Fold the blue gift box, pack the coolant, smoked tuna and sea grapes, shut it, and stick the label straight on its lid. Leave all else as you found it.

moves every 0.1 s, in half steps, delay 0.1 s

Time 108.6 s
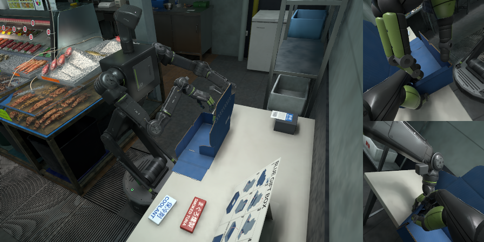C537 R521685525517598498598482490036t542536623i522591626m503583629r487577624l472574609e448677474 L536709521488599511544495589005t516459623i521441625m504439623r487438621l473439609e519656600

Rt496550461i502526482r497549475l491537481
Rt488530475i500512489m500541474r498537476 Lt502484493i499511496m500502500l499501500
Rt493510491i499497502m499528483r499513488l499509492
Rt497494505i494476518m498510495r500495505l500501499
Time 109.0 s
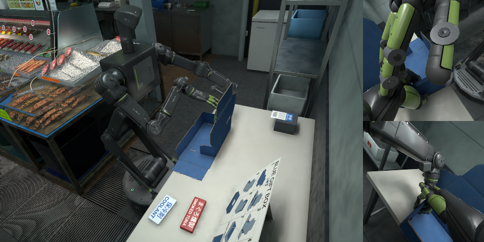C537 R520686526516599498598484490014t562600575i526639602m506619626r483640602l461617592e447677474 L537709521485598512544496590005t516460623i521441625m504439624r487438621l473439609e519656599

Rt494479514i491444527m498460497r502449522l502480512
Rt484465514i492422520m499429468r506408501l510439509
Rt471456504i496435507m500433452r507409463l515424481
R498498499500500500500t471462495i500459497m501463455r505446448l513443458 Ll500502500
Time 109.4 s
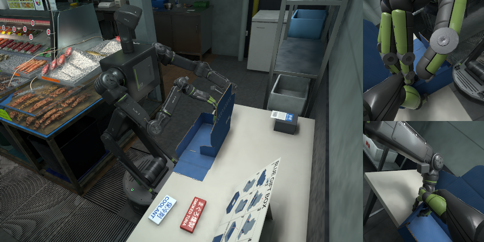C537 R521685526517598498598483490000t553584587i517590628m505580623r485594621l465596603e448677474 L536709521486598512545496589005t516459623i520440625m504439624r487438621l472439609e519656599

R498498499t479476493i501485497m501492478r502485463
Rt490489496i501493498
Rt496497498m501499498r500500495l501500495
R498504499t498498499i500498499m500500496e502498494 Li500512496m500503499l501502499
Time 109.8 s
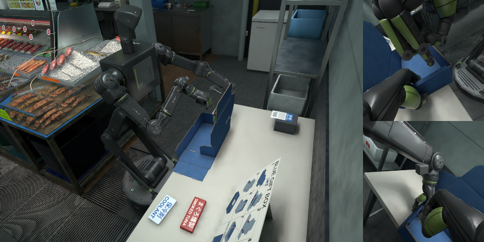C537 R521685526517598498598483490000t524547582i517551626m506544579r490540568l478539562e448677474 L536709521488599511544495589005t516459623i520440625m504439624r487438621l472440610e519656600

R498516499i500498500m500500496e504492482
R498526499t498498499e504488476
R498530499i500499500e505486474
R496526501e503490480 L498502499503500499500
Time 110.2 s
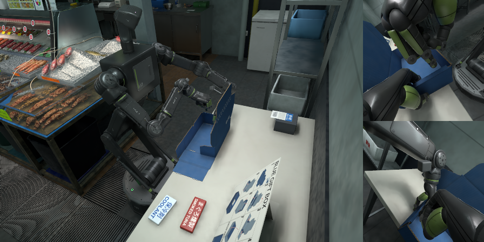C537 R521689526517598498598483490000t522545581i517548625m506543575r490540566l478539560e448675471 L536709521488599511544495589004t516459623i521440625m504439624r487438621l473440609e519656600

R496520501e499498491 L496502499505500498500
R498516499 L496504499508500494500
R498522499 L496504499510500495500
R496528499i500502501 L498506499510500497500
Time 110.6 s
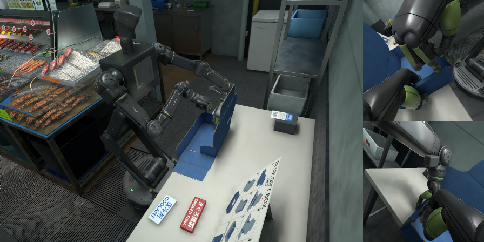C537 R521692526518598498598482490000t522544581i517547624m506543575r490540566l478539560e448674468 L536709521490598514544492589005t516460623i521441625m504439624r487438621l473441609e519655599

R496534499 L498506499508500496500
R496536499 L497508501508500494500
L498508499510500495500t501483493l501500500
R496534501 L498508499
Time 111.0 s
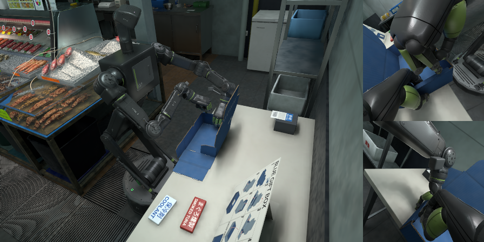C537 R522693526520598499597480490000t521544580i518545624m506543575r490540566l478539560e448675468 L536709521493598520544485589005t516460623i521440625m504439624r487438621l473441609e520654597

R496534501 L497508501504500499500
hold
Ri499504501
Ri499505502
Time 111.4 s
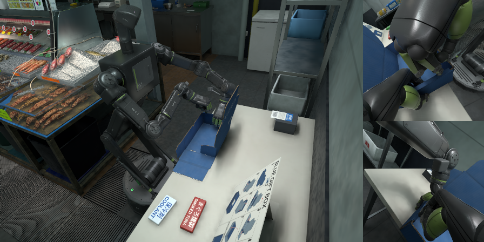C537 R522693526520598499597480490000t521544580i518545624m506543575r490540566l478539560e448675468 L536710521495597523543481588005t516460623i521441625m504439624r487438621l474440609e520654596

hold
Ri499507502
Ri499506502
R496536501 L497510501504502499500
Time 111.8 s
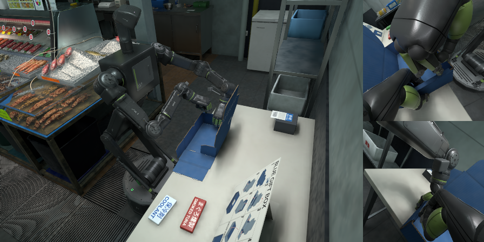C537 R522693526520598499597480490000t521544580i518545624m506543575r490540566l478539560e448675468 L536710521495597523543481588005t516460623i521440625m504439624r487438621l474440609e520654596

L497514501508502496500
R496538499i499507502 L497516501508500496500
Ri499508502 L497518501510500497500
hold
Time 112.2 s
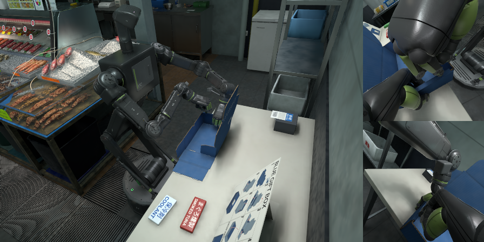C537 R521693526520598499597480490000t521544580i518546624m506543575r490540566l478539560e448675468 L536710521497596526543478587005t516460623i521441625m504439624r487438621l474441609e521654595

R498538499 L499516502504500499500
Ri499507502
hold
R498536499 Lt501483494i499509497m500501500l499500500
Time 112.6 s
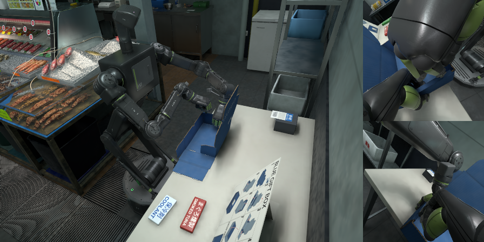C537 R521693526520598499597480490000t521544580i518546624m506543575r490540566l478539560e447675468 L536710520498596529542475587005t516461623i521442625m504440624r487438621l474441609e521654594

R498528499 L499514504497502503500t501487496i499506498m500499501
R498514499 L499510504489502507500t500490497i499505499m500498501r500499501
R498502499i499507502 L499504502486500510500t500491497i500503499
R499488497i499508502 L499500502484500509500t500493497
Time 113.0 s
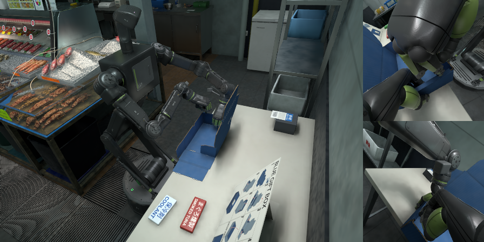C537 R521693526518598498598481490000t521544580i517547624m506543575r490540566l478539560e448675468 L536710520495597524544481588007t515462624i520441625m504439624r487437621l473441609e520654595

R496468494i498509502 L496496499484500509500t500494498i500503499r500501500
R491452488i499503501 L495494496485500507500
R489462490i500499500 L495492496488500504500t500495499
Ri500497499 Li500503499
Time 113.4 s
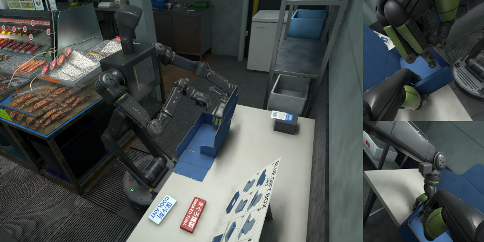C537 R521686524517598498598482490000t521544580i517551625m506543575r490540566l478539560e449673468 L536710520488599513544494589007t515461623i521440625m504438625r487438621l473440609e519656599

Lt500496499
hold
R496498501 Lt500495498i500504499
R470494496503502503500e495502490 Lt501489496i500508498m500502500r500501500
R434488489508504507500 Lt502482493i499512497m500504499r500502499
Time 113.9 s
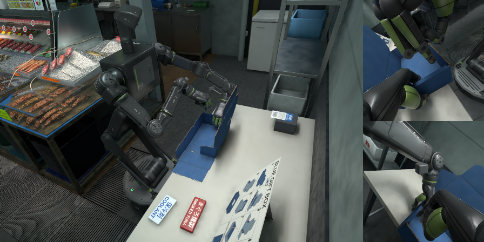C537 R520686524517598498598483490000t521544580i517548624m506543575r490540566l478539560e450673468 L536710520488599511544495589007t516461624i521440625m504438625r487438621l473440609e519656599

R416486481511504510500 L493498502t502482493i499512496l500501500
R412490473511506510500 L488498504t502482492i499512495e502494507
R418494461513506511500 L485498505500502500500t502482492i500513495m500504498
R422498449515506512500e446512447 L483498507l500501500
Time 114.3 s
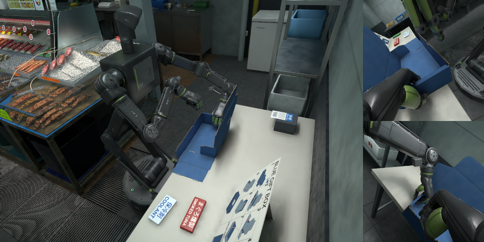C537 R504684521511599505598489485000t521544580i517548624m506543574r490540566l478539560e443676463 L535710520488599511545495589005t516460623i520440626m504439625r487439621l473440609e519656600

R426502444518506510500e444498429 L482500509
R427502442518506510500e433498430 L482500509
R427502442516506510500e423502441 L488504504500502500500
R433502449516506510500 L493510502
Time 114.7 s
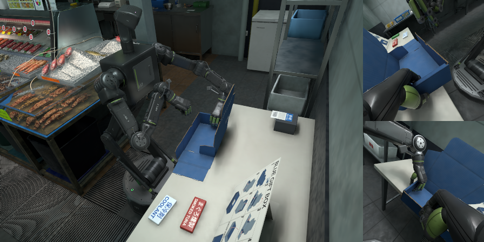C537 R488684510505598517598499480000t521544580i517548624m506543574r490540566l478539560e430678450 L531710522488599511545495589004t516459623i521440626m504440624r487440621l473441609e518656603

R458502468
R485500488 L497508501
R499498497499500502500
Li499514495m500502499l500501500
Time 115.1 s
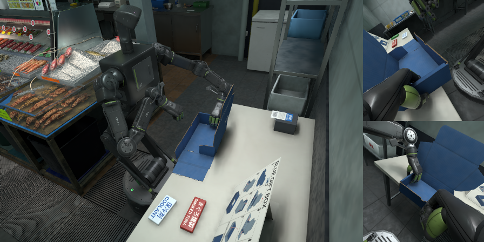C537 R478684503501597524597504478000t521544580i517548624m506543574r490540566l478539560e418678444 L531710522488599511546496589004t517459623i521440626m504440624r487440620l473441609e518656603

hold
hold
Rt499500505i499506502m500500502
Rt498495525i499523505m499502517r500499510l500499503
Rt496473541i500543503m498521539r499505533l501497520
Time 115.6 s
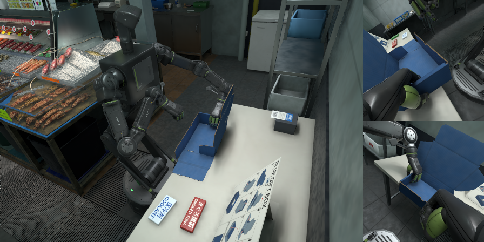C537 R478684503501597524597505478000t521544581i517549625m506543575r490540566l478539560e419678444 L531710522488599511546496589004t517459623i521440626m504440624r487440620l473442609e518656603

Rt495449537i504548499m498545547r498536553l498519543
Rt496452520i503531497m499554534r497563545l494554543
Rt498467503i504519496m500544513r499562522l493566522
Rt499486498m500525501r500532503l496549500 Lt500482493m500502500l500501500
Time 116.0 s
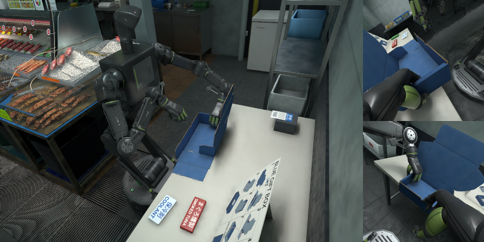C537 R478684503501597524597505478072t516502625i519597627m504582624r488569619l476554603e419678444 L531710522488599511546496589004t517459623i521440626m504440624r487440620l473442609e518656603

Rr500514498l500518494
Rl500507496
R500500494502500501500t500512501i500492501m500492500r500493499l501493503 L496506499t500488495i499509497
R503502473508496503500t500516502i500488501m500488500r500489500l500489505 L495498496500496500500t500497499i500502500m500500499
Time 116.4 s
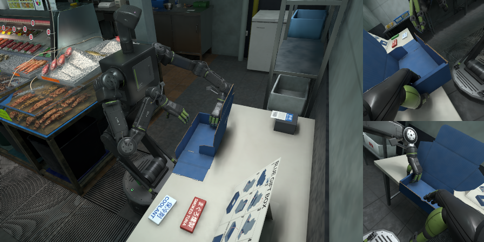C537 R478684503501597524597505478096t515488623i521604625m504606626r487606622l473600605e419678444 L531710522488599511546496589004t517459623i521440626m504440624r487440620l473443609e518656603

R503502455514492503500t500515501i500490500m500489500r500489500l500489504 L494490494500492500500t500501500i500498500m500498500r500498500l500498500
R502500446516490503500t500511500m500489500r500488500l499489502 L491484490501490498500t500503500i500496500m500496500r500496500l501497500
R501500448514490503500t500510500i500494499m500488500r500488500l500495500 L489474490503488499500t500508500i500494499m500493500r500493500l500491500
R503500448514492503500t500504500i500490500m500488500r500489500l500496500 L490454492502490501500t499524500i500481499m500483501r500486501l501478499
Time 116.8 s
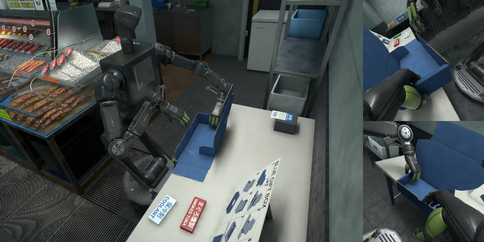C537 R479684495497595532598509483072t515505625i521592626m504593626r488593622l473587609e410674436 L530709521488599510542496591009t516462624i521438626m504438624r487438620l473441609e518656604

R503502450514492503500t500504500i500489500m500495500r500495500 L494434494500494500500t499527501i500480500m500480501r500480501l499482501
R501502449513492505500t500503500i500496500m500495500r500496500 L494418492t499521501m500486501r500486501l500482500
R496502450511494504500i500497500r500498500 L491418482499494497500m500493500r500491500
R488502451510498501500t500501500m500498500 L484444462498482495500t500503500
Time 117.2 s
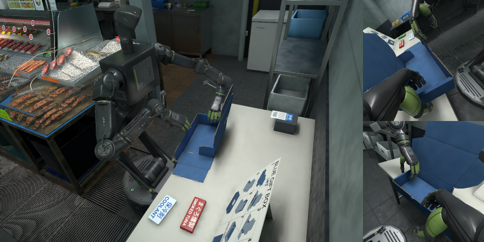C537 R480685484492591541599513491056t515511625i521581626m504583626r488582622l473583609e400668429 L529696519487599510537495593054t515487625i521418626m504419625r487419622l473420610e520652605

R478504454506500500500i500499500 L478476443494472492500l500498499
R472506458502502501500t500501500 L474494436493466491500
R469506462502504501500 L475510438494466492500
R466506465502504501500 L480536448494472492500
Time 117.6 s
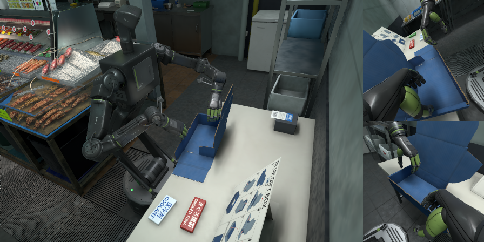C537 R476686474491589545599514492053t515513625i521581626m504581626r488581622l473583609e389662426 L525689508491599505518497598058t515490625i521416626m504417625r487417621l473414609e521652601

R466506465500504500500 L485560463494478494500
R466506465500504500500 L493576483
R466506465502504501500 L499580497e484526498
R466506465502506501500 L499572504
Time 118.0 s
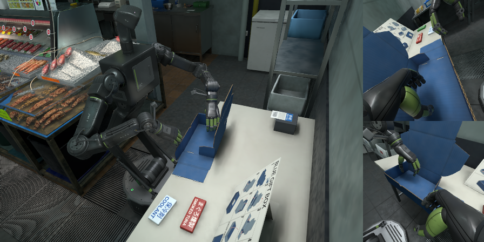C537 R468688466492588546598514489052t515514625i521581626m504581626r488581622l473583609e376654423 L522700499495600500502500600058t515490625i521416626m504417625r487416621l473414609e518659598

R466506463 L499558504
R466506465499504502500 L499542504
R469504468499504502500 L499528502
R483502483 L500528506m500498501
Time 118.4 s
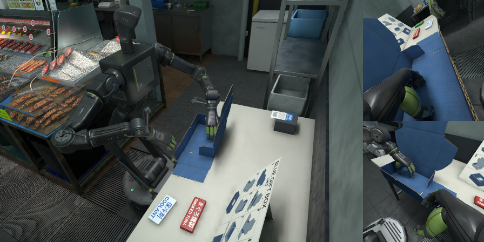C537 R461689458493588547598515486052t515514625i521581626m504581626r488581622l473583609e366641421 L522712499495600499503501600058t515491624i521416626m504418624r487416621l473414609e515662598

hold
Lt500497500m500496502
hold
R504500501 Lm500495502
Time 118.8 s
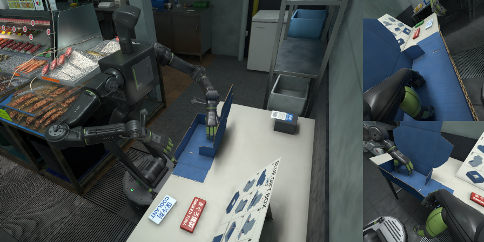C537 R458689456493588547598515485052t515514625i521581626m504581626r488581622l473583609e364636421 L522712498496600499503501600059t515492624i521417625m504419624r487416621l473414609e515662597

Lt499496500m500494502
R506500500
R508500501 Lt499495501m500493503
R506500502 Li499500500
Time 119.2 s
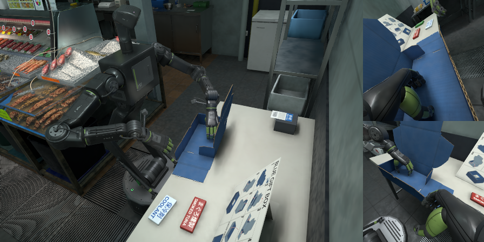C537 R459690456493588547598515485052t515514625i521581626m504581626r488581622l473583609e365637421 L522712498496600499503501600059t515492624i521417625m504419624r487416621l473414609e515662597

R504500501 Lm500492503
Lt499495500
Lm500491502
R506510500500504500500 Lt498495500
R513544505499510502500 L499528508503500503500t498494500i501500500m499490502
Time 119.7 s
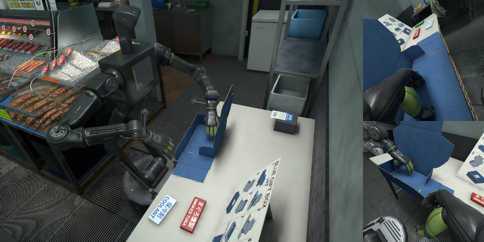C537 R459690456493588547598515485052t515514625i521581626m504581626r488581622l473583609e365638421 L522712498496600499502501600058t516491625i520417625m504419625r487416621l473414609e515662597

R523570508496514505500
R541568504494516504500
R556552503490516503500 Lm499490503
R570528506482514502500
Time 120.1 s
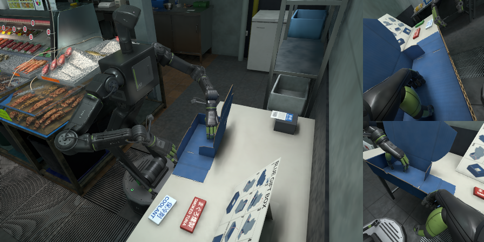C537 R464702457496589546596517476052t515514625i521581626m504581626r488581622l473583609e368651425 L522712499496600499502501600058t515490624i521417625m504418625r487416621l473414609e515662597

R576512514475510500500
R567504526468506495500 Lm500489503
R551502537463504496500
R536500542461504495500
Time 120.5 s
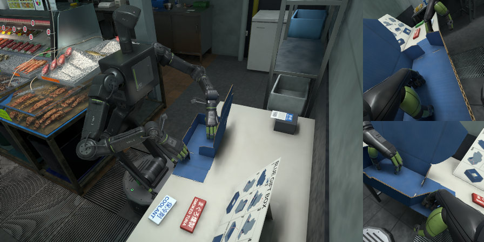C537 R478706459500595530593511466052t515514625i520581626m504581626r488581622l473583609e383668431 L522712499496600499502501600058t515490624i521417625m504418625r487416621l473414609e515662597

R528500548463502496500t500508500i501492500m500491500r500492500l500492500
R526500554470500500500t500511500i501488500m500487500r500488500l500489500 Lm499488503
R524500553479498505500t500512500i501488500m500487500r500488500l500489500
R521502541490496505500t500511500i500488500m500494500r500489500l500489500 Lt498495500
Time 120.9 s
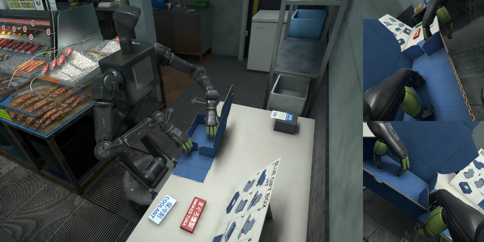C537 R485706468502600505592500462040t515519625i521576626m504574626r488575622l473577609e397678440 L522712499496600499502502600058t515490625i521417625m504418625r487416621l473414609e515662598

R519502526t500504500i500501500m500494500r500494500l500495500
R514502514500494500500t500504499r500496500l500495500 Lm499488503
R509502510500494500500t500503499i500496499m500498499r500495500l500495500
R508500507500494500500t500509497i500490498m500499498
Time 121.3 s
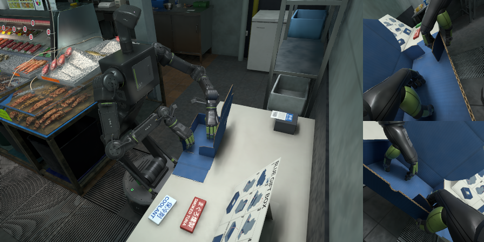C537 R489707475500600500593500464024t515528625i521570626m504565626r488564622l472567609e404681444 L522712499496600498502502600057t515489625i521417625m504417625r487416621l473414609e515662598

R508500507t501515495i500486497m500498498 Lm499487503
R509500505502496501500t501511497i500493498
R509498503502496501500t503509497i500498499m500499500 Lm499487502
R509498503500496500500t504510497
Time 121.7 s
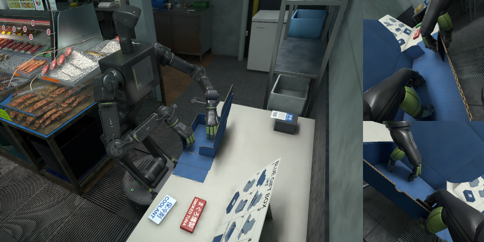C537 R489707477500600500595500468013t513533623i521560624m504563624r488560622l472563609e406682445 L522712499496600498502502600057t515489625i521417625m504417625r487416621l473414609e515662598

R508498503500496500500t505513496i500499500m500499500
Rt504514496i500497500 Lm500487502
R504500499t505515495i500496499
Rt504512496 Lt498497499
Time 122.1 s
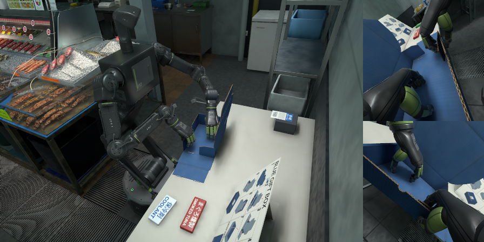C537 R490707477499600500595500470011t514535623i521560624m504562624r488560622l472563609e406681445 L522712499496600498502502600057t515489624i521417625m503416625r487416621l473414609e515662598

Rt503510497i500496499m500498500r500497500l500497500
Rt503507498i500499500
Rt503505499i500500501 Lt498497500
Rt504509497i500499500 L499526504
